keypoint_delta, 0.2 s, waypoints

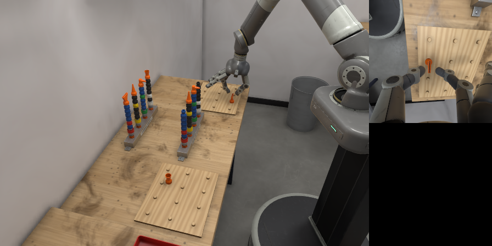R 228 769 1307, -10 99 3, -95 -10 29, 24, tips 0 -25 176, 30 125 157, 0 22 178, -30 125 157. Base. Camera 840, -1 60 80, 100 2 0

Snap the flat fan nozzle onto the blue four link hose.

R500516500500501500500501499t500499500i500500500m500500500r500500500
